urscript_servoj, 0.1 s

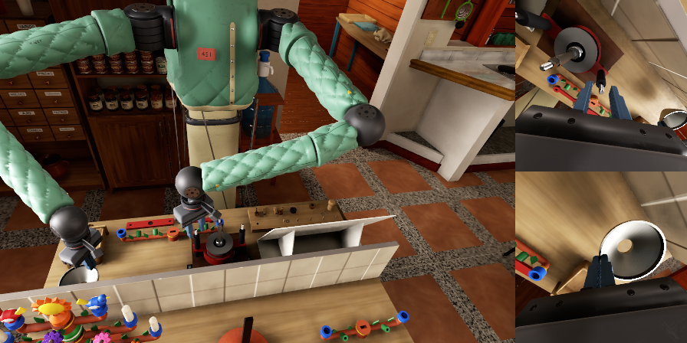R joints 83 66 -122 106 -106 55 -13, 633 -463 98, 0 0 -100, 86 -50 0, 3. L joints 81 16 -106 104 76 -75 -59, 631 -132 208, 0 0 -100, 50 -87 0, 31. Torso joints 888. Base. Camera 1236 -127 975, -73 21 -65, 21 97 9
servoj([1.4555, 1.1498, -2.1242, 1.8545, -1.8519, 0.9550, -0.2319]) # right
rq_move(248) # right
servoj([1.4092, 0.2732, -1.8429, 1.8098, 1.3251, -1.3017, -1.0306]) # left
rq_move(182) # left
set_torso([0.888])
set_base([0.000, 0.000, 0.0000])

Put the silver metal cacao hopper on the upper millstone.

servoj([1.5045, 1.1493, -2.1062, 1.9404, -1.8521, 1.0297, -0.1628]) # right
rq_move(255) # right
servoj([1.4502, 0.3053, -1.8219, 1.8639, 1.3622, -1.3291, -0.9843]) # left
set_base([0.000, 0.000, -0.0002])
